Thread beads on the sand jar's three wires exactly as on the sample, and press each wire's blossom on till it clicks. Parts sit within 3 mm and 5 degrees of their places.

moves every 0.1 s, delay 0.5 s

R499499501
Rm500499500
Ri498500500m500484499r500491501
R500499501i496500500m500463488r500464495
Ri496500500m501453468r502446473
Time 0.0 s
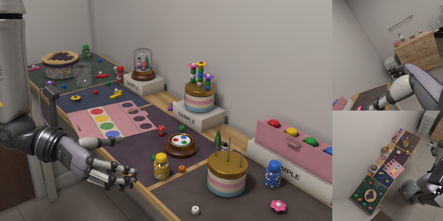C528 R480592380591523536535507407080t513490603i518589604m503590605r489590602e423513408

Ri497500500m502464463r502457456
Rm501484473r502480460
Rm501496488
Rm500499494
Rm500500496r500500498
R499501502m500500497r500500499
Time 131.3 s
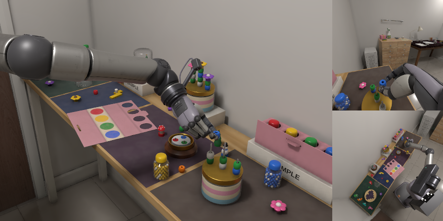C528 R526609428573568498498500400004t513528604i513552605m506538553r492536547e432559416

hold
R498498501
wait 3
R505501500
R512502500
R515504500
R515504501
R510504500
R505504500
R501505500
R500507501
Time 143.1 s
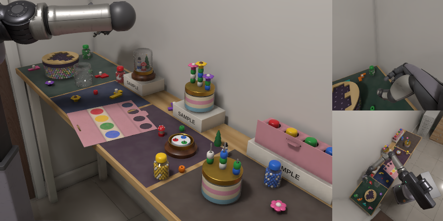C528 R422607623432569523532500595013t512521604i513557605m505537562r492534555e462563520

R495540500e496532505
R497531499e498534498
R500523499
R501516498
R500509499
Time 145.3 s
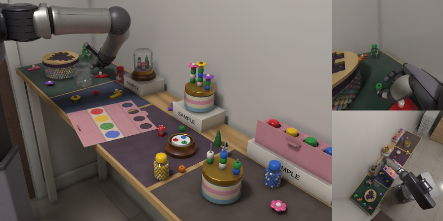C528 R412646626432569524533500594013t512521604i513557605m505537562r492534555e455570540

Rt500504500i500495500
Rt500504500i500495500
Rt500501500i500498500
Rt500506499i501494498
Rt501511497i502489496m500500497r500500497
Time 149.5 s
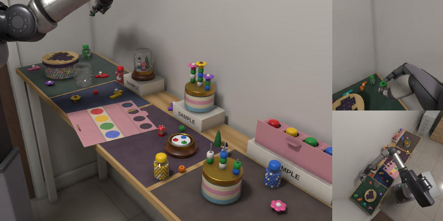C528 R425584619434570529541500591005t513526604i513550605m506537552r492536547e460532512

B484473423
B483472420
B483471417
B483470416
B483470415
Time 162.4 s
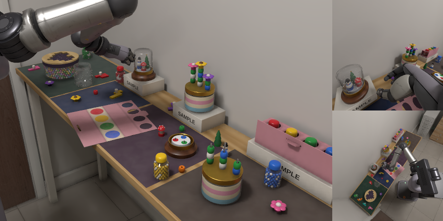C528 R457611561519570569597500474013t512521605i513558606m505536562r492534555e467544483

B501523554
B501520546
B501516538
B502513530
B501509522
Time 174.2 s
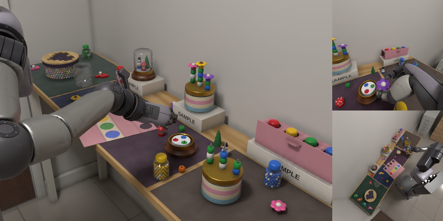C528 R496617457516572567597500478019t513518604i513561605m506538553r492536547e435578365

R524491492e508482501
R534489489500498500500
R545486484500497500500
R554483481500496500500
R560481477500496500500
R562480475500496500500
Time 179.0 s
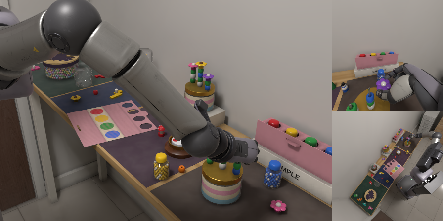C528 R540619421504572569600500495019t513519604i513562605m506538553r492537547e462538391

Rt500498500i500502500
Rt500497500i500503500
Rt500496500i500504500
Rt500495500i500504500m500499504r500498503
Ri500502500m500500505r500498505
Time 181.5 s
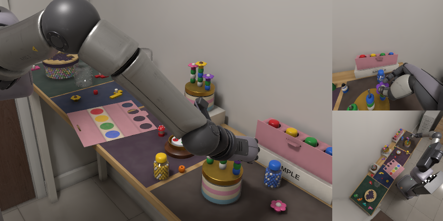C528 R540617421504572569600500495003t513527604i513549605m506536563r492534555e461537391

Rt500505498i501494498m500500497
Rt500506498i501493497m500500497r500500498
Rr500500498
Rt499504498i500495498m500500497r500500498
Rt499503499i500496499r500500498
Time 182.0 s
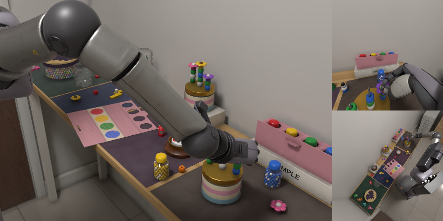C528 R540619421504571570600499495000t514533603i515544604m505537559r492534553e461539390

Rm500500498r500500498
Rt499503499m500500498
R498501501t499500500i499500500m500500501r500500501
R498495501t498495501i499506501m500501503r500500504
R498488501t498492501i498510501m500498505r500499505
R498481501t498492501i498510501m500500506r500500505
R498470503t499495501
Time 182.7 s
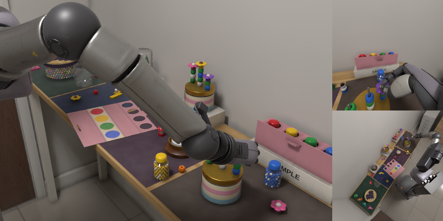C528 R541619421505571570600499495000t515533603i515544604m505537555r492534549e462539390

R496464507499501500500t500495501i500506501m500501503
R490471522499504500500i500504500
R484484537499508500500e480488485
R480497544499509500500
R478504542499508502500e473546443
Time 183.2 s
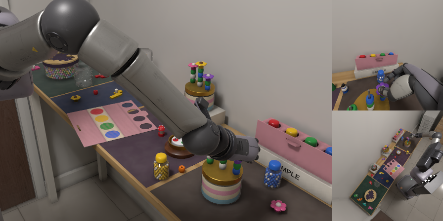C528 R540614421504572570600500495008t513525604i513554605m505536561r492534555e460535391

R480505538499506502500e475567442
R483502533499506501500e482568456
R485501535498509500500e493553476
R481503543497513499500e507531496
R477505554497517499500
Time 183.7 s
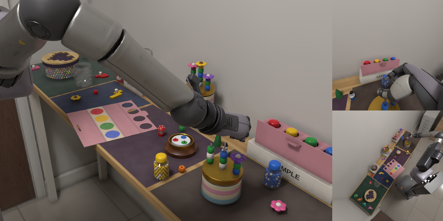C528 R536608431510573568599499487013t513521605i513558605m505537562r492534555e454530388

R474505562498519499500
R472505568499520499500
R470507571499520499500
R469510571499521500500
R468513570499520500500
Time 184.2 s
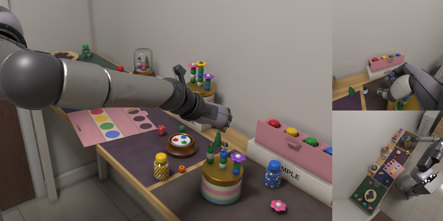C528 R528611446515575565597502476013t513521605i513558605m505537562r492534555e449552373

R468517569499520501500
R469522567498519501500e532510594
R471530561498518501500
R475540551498516501500
R480547538499514501500
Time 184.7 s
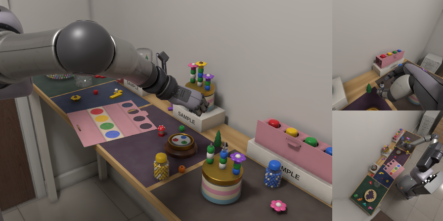C528 R517615474533577555586500449013t513521605i513558605m505537562r492534555e469545398

R487548525499512501500
R492544515500509501500
R495536507
R497528503
R498520501
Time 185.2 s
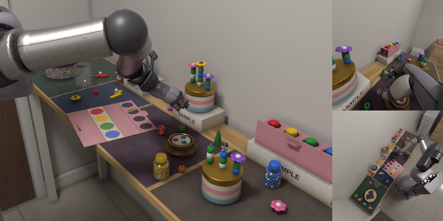C528 R507627495543579544572499430013t513521605i513558605m505537562r492534555e478552431

R499513500
hold
hold
hold
hold
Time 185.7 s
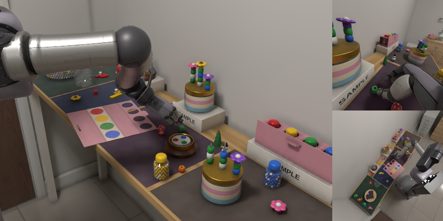C528 R505640499546579540566500425013t513521605i513558605m505537562r492534555e478561441

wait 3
R502503503
R506508506
R509513509
R510515510
R508513509
R506511506
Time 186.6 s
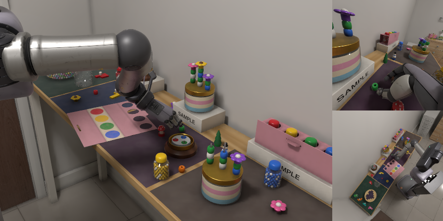C528 R505643499546579541566500425013t513521605i513558605m505537562r492534555e478564441

R504506504
R502504502t500506500i500497501
R500502501t500507500
R500502501i500495500
Rt500506500i500493500
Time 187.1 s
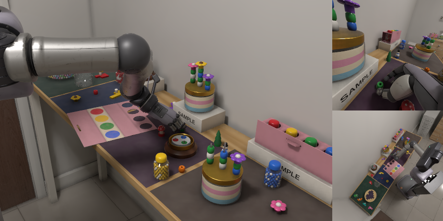C528 R508647501546579540566500425013t513521605i513558605m505537562r492534555e477567444

R499501500t500503499i500495499
Rt500508497i501490497m500500499r500500499
Rt501514495i502486495m500500497r500500497
Rt501511496i502490496
Rt500507498i501494498m500500497
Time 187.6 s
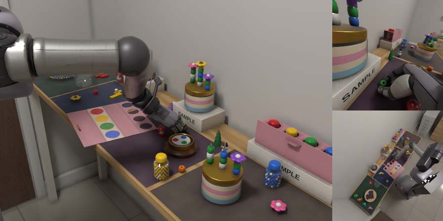C528 R509649502546579541566500425007t513527605i513555606m505537562r492534555e477569446

Rm500500497r500500498
Rr500500498
Rm500500497r500500498
hold
R500500500m500500498r500501498
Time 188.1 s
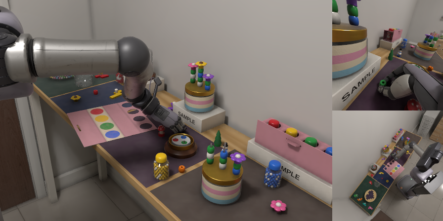C528 R509650502546579541566500425004t513527604i513553605m506537560r492534553e477569446

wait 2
R498494499
R497486497
R497474493
R498465487500501500500e504479479
R500459476500502500500e504474469
R503458463500504500500e503471458
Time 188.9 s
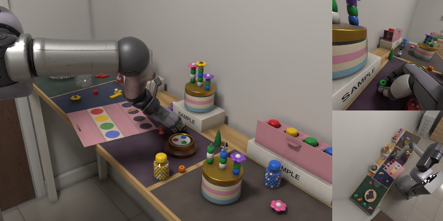C528 R510650502546579541566500425005t513527604i513553605m506537555r492535549e477569446

R506460451500504500500e500469451
R508463442500505499500
R509467437500505500500
R509470435500506500500
R509472434500506500500
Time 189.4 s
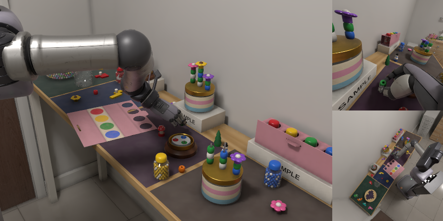C528 R509641499546579540565500424005t513527604i513553605m506537555r492535549e478563440

R509473433499506500500
R509474433499506500500
R509474433499506500500e467497434
R509474433500506500500
R509475434500506500500
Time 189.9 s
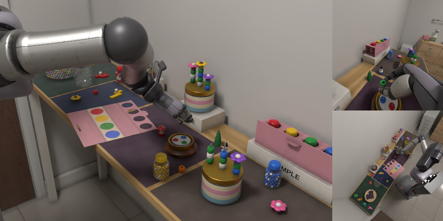C528 R514626474549579537560500420005t513527604i513553605m506537555r492535549e476550414

R509475436500506500500
R508477439500505500500
R508479446500504500500
R509483455
R512490471500502499500
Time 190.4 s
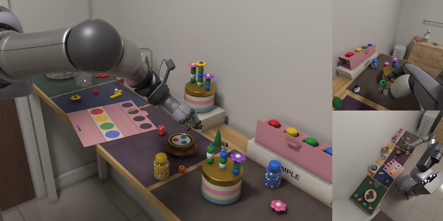C528 R518617451551579533554500416005t513527604i513553605m506537555r492535549e467547393

R515498486
R514503497
R511505503
hold
R503501502
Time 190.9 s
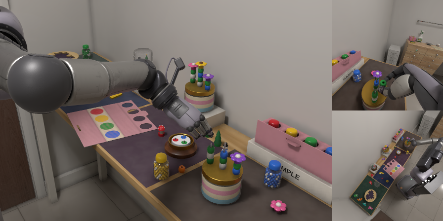C528 R522608427553579530549500413005t513527604i513553605m506537555r492535549e450555372

hold
hold
hold
hold
hold
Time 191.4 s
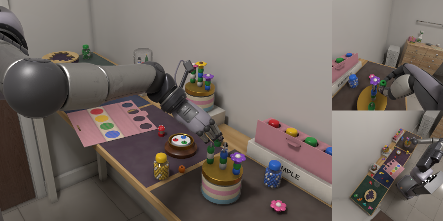C528 R527608424554579530548500412005t513527604i513553605m506537555r492535549e450555372

R505501505
R510503508
R513504510
R512504510
R509504507
R504505504
R502506502
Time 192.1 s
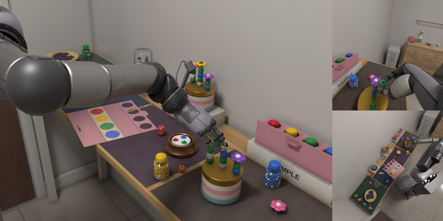C528 R528609425554579530548500412005t513527604i513553605m506537555r492535549e452554374

R500507501
R499509501
R499512501
R499513501
R500514501
